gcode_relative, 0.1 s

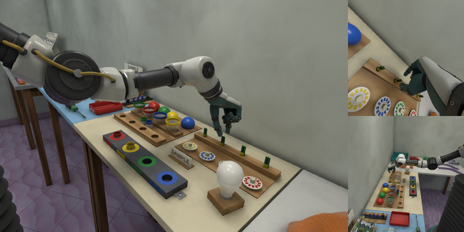R 562 -603 74, -10 -24 -97, 93 -38 0, 12, tips 15 28 125, 16 66 126, 6 44 74, -10 40 66, -22 39 59. Base. Camera -51 -738 372, 82 42 -39, 48 -88 4

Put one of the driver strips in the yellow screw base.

G91 G1 X-0.1 Y0.0 Z-0.6 A0.0 B0.0 C0.0 S9.1
M100 (thumb) 0.1 3.0 0.0
M100 (index) 0.0 -3.4 0.0
